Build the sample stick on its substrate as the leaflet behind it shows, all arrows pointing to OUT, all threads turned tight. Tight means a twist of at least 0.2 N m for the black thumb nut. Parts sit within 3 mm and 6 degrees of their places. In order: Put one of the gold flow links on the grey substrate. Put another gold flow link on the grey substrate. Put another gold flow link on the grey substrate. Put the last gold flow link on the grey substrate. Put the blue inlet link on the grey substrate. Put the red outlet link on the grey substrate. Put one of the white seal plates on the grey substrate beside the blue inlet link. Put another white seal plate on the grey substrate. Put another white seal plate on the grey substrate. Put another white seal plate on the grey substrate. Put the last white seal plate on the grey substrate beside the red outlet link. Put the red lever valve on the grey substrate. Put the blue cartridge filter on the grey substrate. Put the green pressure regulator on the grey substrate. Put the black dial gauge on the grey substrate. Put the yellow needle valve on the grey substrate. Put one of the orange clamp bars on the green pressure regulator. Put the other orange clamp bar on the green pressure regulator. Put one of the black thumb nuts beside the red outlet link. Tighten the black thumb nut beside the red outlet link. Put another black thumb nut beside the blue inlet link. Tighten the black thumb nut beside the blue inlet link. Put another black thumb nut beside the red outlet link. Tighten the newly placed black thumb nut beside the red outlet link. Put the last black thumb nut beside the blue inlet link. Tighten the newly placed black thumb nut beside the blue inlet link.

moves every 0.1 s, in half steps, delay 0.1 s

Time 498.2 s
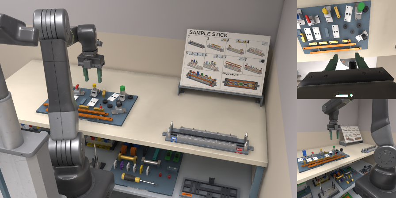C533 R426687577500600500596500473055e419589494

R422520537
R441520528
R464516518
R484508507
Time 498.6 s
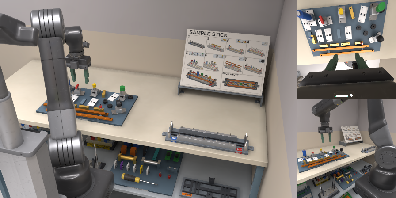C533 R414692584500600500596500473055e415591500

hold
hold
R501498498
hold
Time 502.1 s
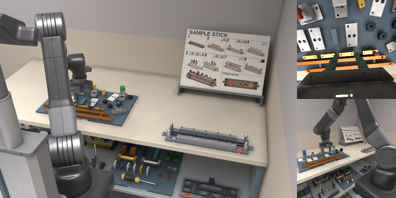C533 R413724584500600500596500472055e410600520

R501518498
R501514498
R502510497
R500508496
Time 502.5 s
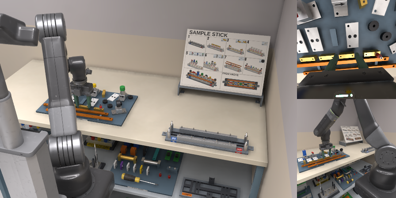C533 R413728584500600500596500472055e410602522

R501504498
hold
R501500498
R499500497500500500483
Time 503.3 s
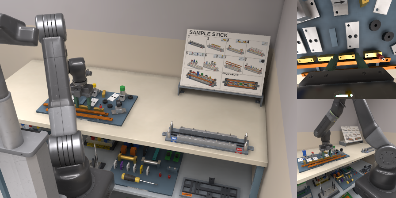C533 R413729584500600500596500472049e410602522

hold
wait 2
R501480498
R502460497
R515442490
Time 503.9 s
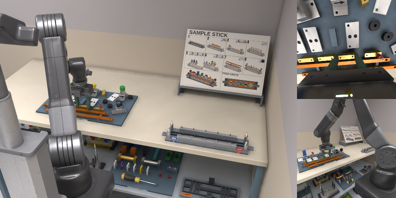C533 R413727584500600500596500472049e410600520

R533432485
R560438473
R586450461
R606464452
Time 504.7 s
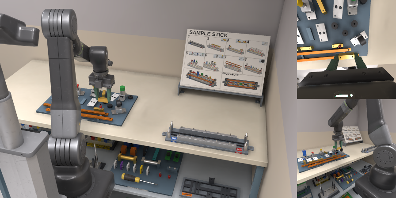C533 R448709569499600500596501472049e426591501

R615500448
R615500448
R617500449
R617500449
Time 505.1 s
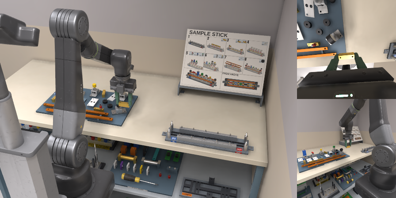C533 R473709557499600500596501472049e435591499

R615500448
R615500448
R617500449
R617502449
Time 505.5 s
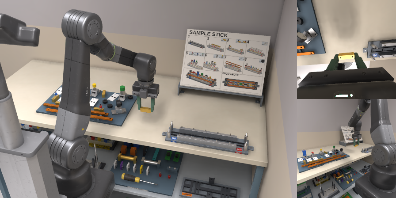C533 R499709546499600500596501472049e447593498

R617506449
R615512448
R611518450501498498500
R599528455
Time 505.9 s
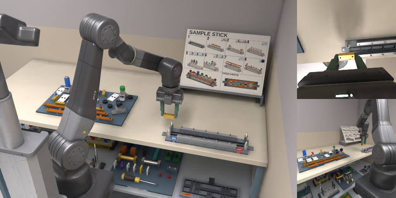C533 R524711535499600500596501472049e461598499

R583536463
R553538478
R525534489
R507520497
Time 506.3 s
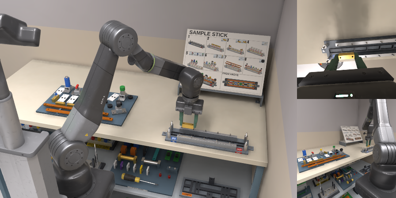C533 R540719528499600500596501473049e472604501

R498506499
hold
hold
hold
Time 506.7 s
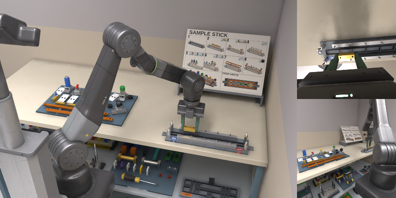C533 R540721528500600500596500473049e473605501

hold
hold
R496498500
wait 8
R496504500
R496514500
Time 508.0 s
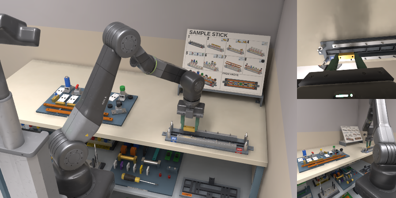C533 R540721528500600500596500473049e473605501

R497522498
R498526499
R498524499
R498518499
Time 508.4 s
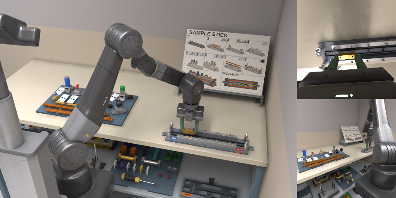C533 R540726528500600500596500473049e475606502

R497512498
R497508498
hold
hold
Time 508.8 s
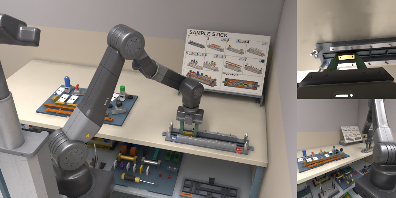C533 R540729528500600500596500473049e476608503

R498498499
hold
R498498499500500500510
R498498499500500500506
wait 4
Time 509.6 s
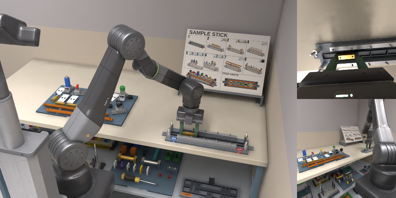C533 R540729528500600500596500473055e476608503

hold
hold
R496482500
R496462500
R484444504
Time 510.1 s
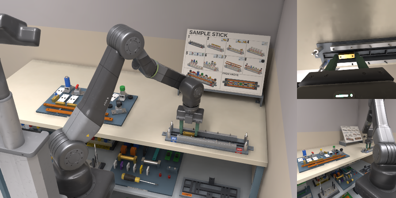C533 R540727528500600500596500473055e476607503

R468434511
R436440525
R408454536
R393470543
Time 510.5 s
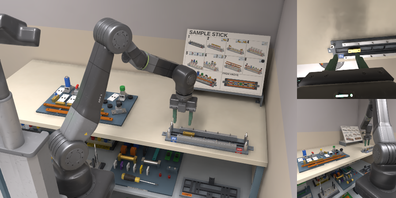C533 R527713534500600500596500473055e461598499

R386482546
R382492548
R381500547
R382504548
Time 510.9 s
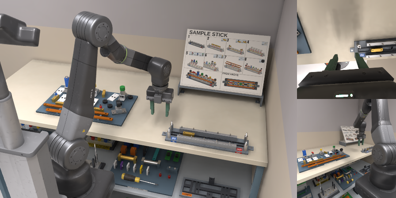C533 R501711544500600500596500473055e447593499

R382504548
R382504548
R382506548
R382506548
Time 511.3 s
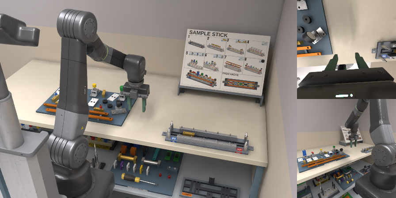C533 R476713555500600500596500473055e435592500

R382504548
R382506548
R382506548
R384506549
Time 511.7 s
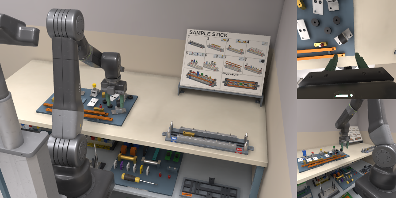C533 R450714566501600500596499473055e426592503

R384506549
R382506548
R382508548
R384512549
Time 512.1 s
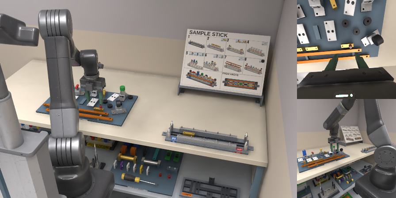C533 R427715576501600500596499473055e419593507

R387516549
R396522545
R412526538
R441530525
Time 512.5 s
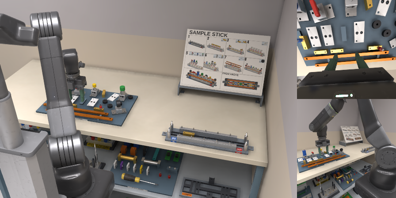C533 R403719586501600500596499473055e408598515

R468528514
R488516504
hold
R503498499500500500500
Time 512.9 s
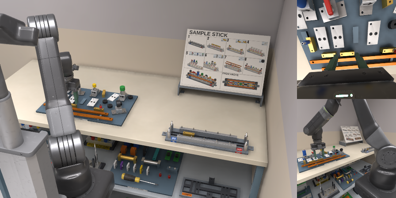C533 R397724589500600500596500473055e403602521

R503498499
hold
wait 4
R502500497
R502502497
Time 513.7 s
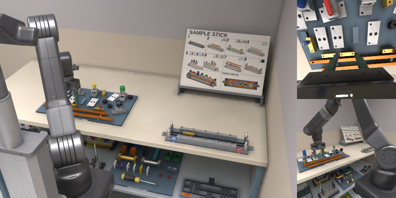C533 R397724589500600500596500473055e403602521

R502512497
R501522498
R501520498
R501514498
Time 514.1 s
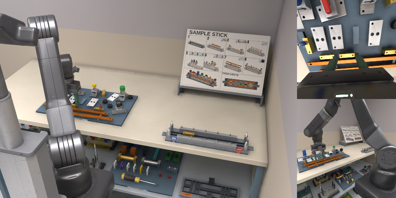C533 R397728589500600500596500473055e402604523

R502508497
hold
hold
R501498498500500500483
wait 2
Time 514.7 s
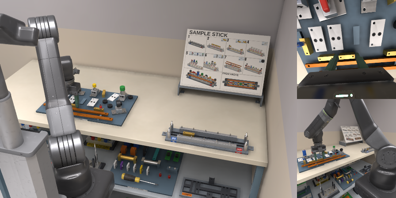C533 R397729589500600500596500473055e402605524

R501498498
hold
hold
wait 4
R505498496
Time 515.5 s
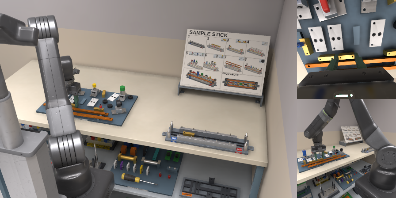C533 R397729589500600500596499473049e402605524

hold
hold
hold
R502480497
R508458495
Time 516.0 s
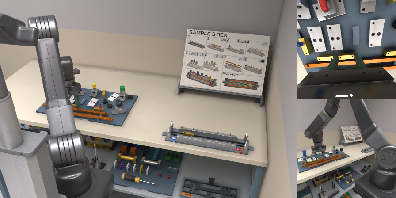C533 R398729589500600500596500473049e402604524

R529442487
R556436477
R587444464
R609458454
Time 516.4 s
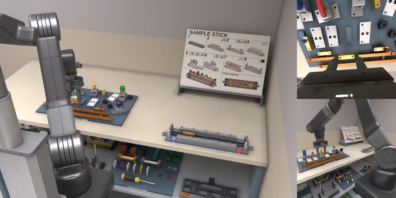C533 R406717585500600500596500473049e410597513

R620474451
R623484450
R624492448
R624498448
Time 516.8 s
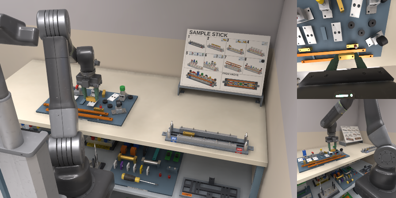C533 R429712576500600500596500473049e419593506

R624500448
R623498450
R624498448
R626500449
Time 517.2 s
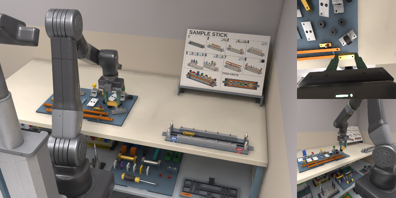C533 R460711563500600500596500473049e431591501

R626500449
R623500450
R623500450
R625500451
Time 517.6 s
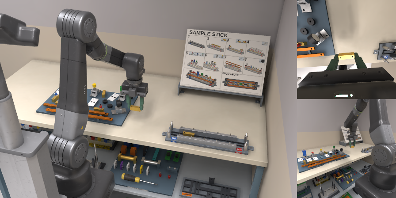C533 R483711554499600500596500473049e439592500

R626500449
R624500448
R623500450
R623500450
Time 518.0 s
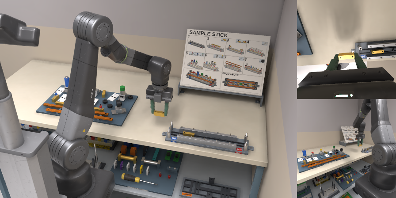C533 R514711541500600500596500473049e456597500

R625500451
R623502450
R623508450
R620516451
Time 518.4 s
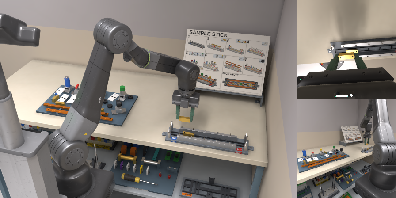C533 R538712532500600500596500473049e468602500

R608526455
R590536463
R558540477
R528536489
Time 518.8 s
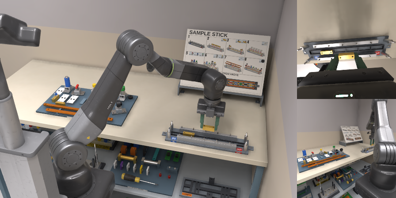C533 R562717522500600500596500473049e485612499

R507520497
hold
hold
hold
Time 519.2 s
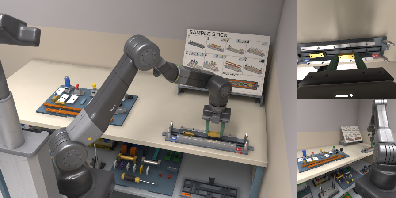C533 R566723520500600500596500473049e489616500

R498498499
hold
R497498498
R496498500
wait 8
R497504498
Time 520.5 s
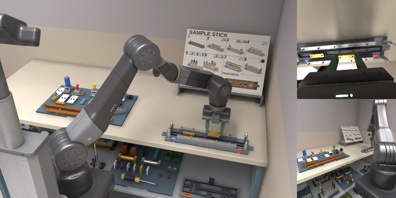C533 R566723520500600500596500473049e489616500

R496512500
R496518500
R497520498
R497516498
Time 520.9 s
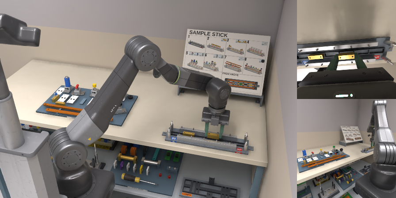C533 R566727520500600500596500473049e490617501

R498512499
R498508499
R498506499
hold
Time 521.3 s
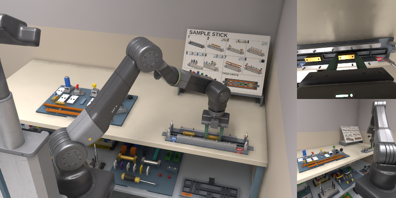C533 R566729520500600500596500473049e491618501

hold
R497498498502500501510
R497498498502500501506
hold
hold
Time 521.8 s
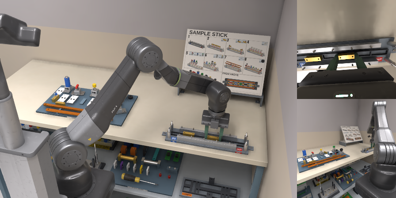C533 R566729520500600500596500473049e491618501

R498498499
hold
hold
hold
R497480501
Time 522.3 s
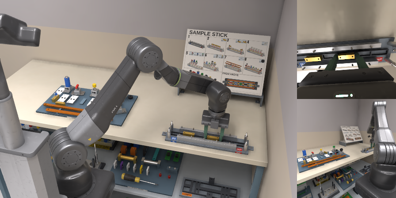C533 R566729520500600500596500473055e491618501

R493460503
R476442513
R454436531500498500467
R428442550500496500500
